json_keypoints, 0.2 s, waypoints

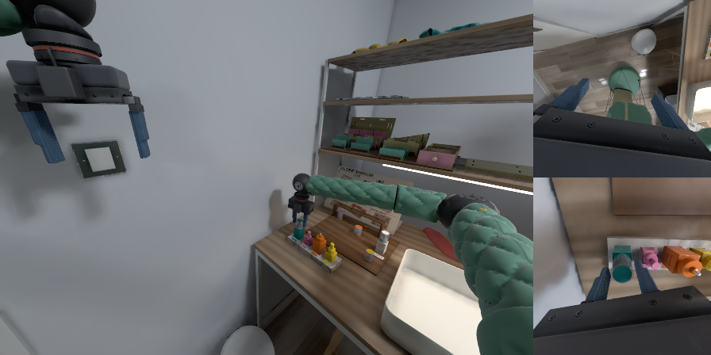R 813 -383 115, 0 -1 -100, -80 -61 0, 43. L 498 153 563, 0 0 -100, 0 -100 0, 110. Base. Camera 152 -27 627, 90 -26 -35, -27 -96 0
{"right": {"points": [812.5, -382.4, 235.5, 838.0, -364.3, 115.4, 787.8, -402.5, 115.6]}, "left": {"points": [498.4, 152.2, 683.0, 498.2, 87.5, 562.9, 498.1, 217.5, 563.2]}, "base": [0.0, 0.0, 0.000]}

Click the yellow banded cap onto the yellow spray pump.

{"right": {"points": [819.3, -392.1, 237.6, 847.1, -372.2, 117.5, 792.2, -414.1, 117.7]}, "left": {"points": [498.5, 152.3, 682.9, 498.1, 87.6, 562.7, 498.1, 217.6, 563.0]}}
